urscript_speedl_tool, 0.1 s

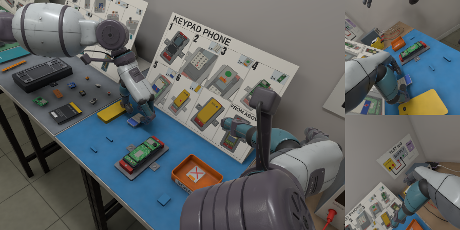R 191 293 289, -2 45 89, 99 11 -3, 119, tips 21 -14 152, 30 130 154, 6 130 155. L -60 563 584, 0 100 0, -76 0 65, 21, tips 24 -29 133, 25 -87 135, 9 -54 93. Camera 586, 6 68 73, 100 -9 0

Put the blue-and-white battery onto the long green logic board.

speedl(in_tool([0.000, 0.000, 0.000, 0.00, 0.00, 0.00]), a=5) # right
rq_move(0) # right
set_thumb([0.000, 0.000, 0.000]) # right
set_index([0.000, 0.000, 0.000]) # right
set_middle([0.000, 0.000, 0.000]) # right
speedl(in_tool([-0.001, 0.002, 0.039, 0.00, 0.00, 0.00]), a=5) # left
rq_move(210) # left
set_thumb([0.000, 0.000, 0.000]) # left
set_index([0.000, 0.000, 0.000]) # left
set_middle([0.000, 0.000, 0.000]) # left
